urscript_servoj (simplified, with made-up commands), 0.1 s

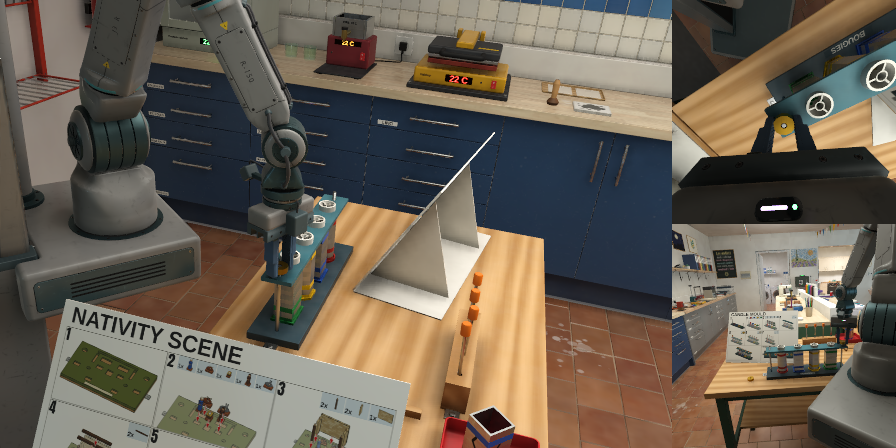R joints 87 20 36 139 -26 27 -134, 253 -263 152, 1 0 -100, 96 27 0, 27. Torso joints 575. Base. Camera -243 -1072 714, 54 71 -45, 82 -57 8
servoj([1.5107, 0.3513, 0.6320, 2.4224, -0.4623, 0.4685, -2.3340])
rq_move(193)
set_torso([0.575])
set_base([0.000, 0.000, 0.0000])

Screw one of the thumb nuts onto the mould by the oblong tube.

servoj([1.3934, 0.3265, 0.5009, 2.4225, -0.3641, 0.4498, -1.9484])
rq_move(255)
